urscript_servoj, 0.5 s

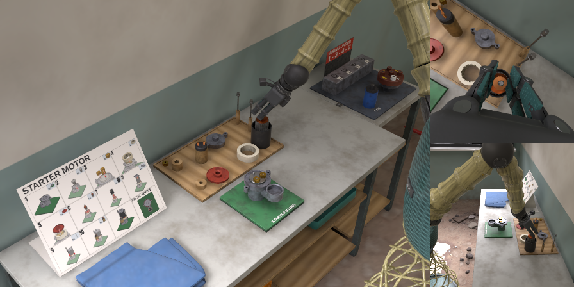R joints 160 41 -17 128 49 27 112, 612 -535 162, 49 -23 -84, -43 -90 0, 27. Torso joints 611. Camera 689 1177 1358, 4 -78 -62, -100 -5 0
servoj([2.7886, 0.7074, -0.2939, 2.2388, 0.8492, 0.4661, 1.9486])
rq_move(193)
set_torso([0.611])

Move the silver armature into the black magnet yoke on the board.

servoj([2.7725, 0.7318, -0.2843, 2.2405, 0.8051, 0.4935, 1.9762])
rq_move(219)
